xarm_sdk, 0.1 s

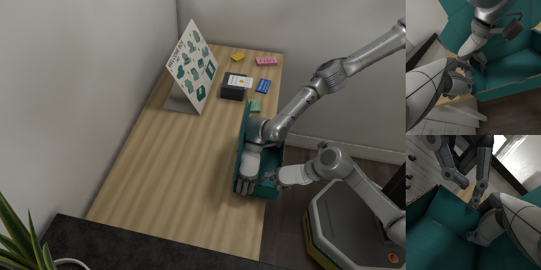R 696 193 815, 8 13 -99, 20 97 14, 19, tips 15 30 134, 25 64 135, 7 65 135, -11 68 131. L 584 205 867, 5 -12 -99, -100 -6 -4, 0, tips 27 -85 102, 31 -118 131, 5 -44 69, -11 -40 63. Base. Camera 818 812 1806, 5 -66 -75, -100 -7 0
right.set_servo_cartesian([696.1, 192.9, 815.0, 172.0, 3.0, 167.7])
right.set_gripper_position(154)
right.move_thumb(15.2, 29.6, 133.6)
right.move_index(25.2, 63.9, 135.3)
right.move_middle(6.9, 65.4, 135.0)
right.move_ring(-10.8, 68.1, 130.5)
left.set_servo_cartesian([584.1, 205.1, 867.1, -177.6, -6.8, -87.1])
left.set_gripper_position(0)
left.move_thumb(27.2, -85.5, 101.8)
left.move_index(31.3, -118.2, 130.8)
left.move_middle(5.3, -44.1, 69.4)
left.move_ring(-10.8, -40.4, 63.1)
base.move(0.0, 0.0, 0.0)

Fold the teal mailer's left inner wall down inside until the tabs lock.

right.set_servo_cartesian([696.0, 192.9, 813.8, 171.9, 3.0, 167.8])
right.set_gripper_position(0)
right.move_thumb(15.2, 57.7, 123.6)
right.move_index(22.2, 46.4, 128.3)
right.move_middle(6.1, 57.0, 131.2)
right.move_ring(-10.9, 66.6, 130.3)
left.set_servo_cartesian([584.1, 205.9, 867.0, -177.6, -6.8, -87.1])
left.move_thumb(27.7, -86.2, 101.3)
left.move_middle(5.5, -43.6, 69.8)
left.move_ring(-11.0, -40.3, 63.0)
